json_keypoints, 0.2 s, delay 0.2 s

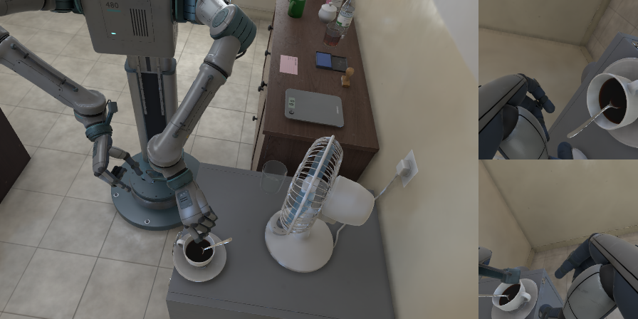R 573 61 194, 27 78 -57, 93 -37 -6, 20, tips 14 21 122, 15 75 123, 6 36 87, -9 32 78, -18 32 70. L 671 263 146, -5 59 -81, -100 -8 0, 22, tips 16 -19 106, 17 -77 105, 7 -36 86, -8 -31 78, -18 -33 70. Camera 1077 251 922, -63 10 -77, 3 99 11
{"right": {"points": [540.9, -33.0, 262.1, 554.8, 67.8, 195.4, 591.9, 53.2, 193.0], "thumb": [14.5, 20.6, 122.3], "index": [15.2, 74.8, 122.9], "middle": [6.3, 36.2, 86.8], "ring": [-8.8, 31.5, 78.5], "little": [-18.1, 31.9, 70.1]}, "left": {"points": [676.9, 192.0, 243.1, 650.0, 260.8, 146.3, 692.3, 264.4, 146.3], "thumb": [16.4, -19.0, 105.8], "index": [16.7, -77.0, 105.3], "middle": [6.7, -36.0, 86.4], "ring": [-8.4, -31.5, 78.3], "little": [-18.5, -32.5, 70.2]}}

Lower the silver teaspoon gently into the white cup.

{"right": {"points": [540.1, -32.8, 262.4, 554.5, 67.8, 195.5, 591.6, 53.1, 193.4], "thumb": [14.6, 20.3, 122.3], "index": [15.1, 75.5, 122.9], "middle": [6.3, 36.0, 85.9], "ring": [-8.8, 31.4, 78.0], "little": [-17.9, 32.1, 70.5]}, "left": {"points": [620.5, 180.9, 286.5, 592.9, 249.7, 189.7, 635.6, 253.4, 189.7], "thumb": [16.1, -18.8, 106.4], "middle": [6.6, -35.7, 86.4], "ring": [-8.5, -31.4, 77.5], "little": [-18.3, -32.6, 70.4]}}
